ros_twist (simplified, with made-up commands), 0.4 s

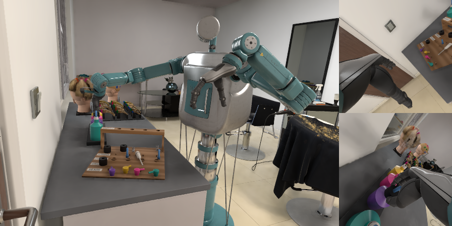R 571 -360 149, 0 0 -100, -29 -96 0, 32, tips 16 23 124, 24 70 126, 6 69 126. L 438 381 338, 0 0 -100, -97 26 0, 96, tips 15 12 123, 21 -106 124, 4 -106 125. Base. Camera 976 883 476, -58 -78 -24, -81 59 6

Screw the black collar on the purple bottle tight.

right_twist: {linear: {x: 0.001, y: 0.001, z: -0.001}, angular: {x: -0.01, y: 0.02, z: 1.85}}
right_gripper: {position: 0.046}
right_thumb: {thumb_x: 0.000, thumb_y: -0.012, thumb_z: 0.000}
right_index: {index_x: 0.000, index_y: 0.015, index_z: 0.000}
right_middle: {middle_x: 0.000, middle_y: 0.017, middle_z: -0.001}
left_twist: {linear: {x: 0.000, y: 0.000, z: 0.000}, angular: {x: 0.00, y: 0.00, z: 0.00}}
left_gripper: {position: 0.096}
left_thumb: {thumb_x: 0.000, thumb_y: 0.000, thumb_z: 0.000}
left_index: {index_x: 0.000, index_y: 0.000, index_z: 0.000}
left_middle: {middle_x: 0.000, middle_y: 0.000, middle_z: 0.000}
cmd_vel: {linear: {x: 0.000, y: 0.000}, angular: {z: 0.000}}
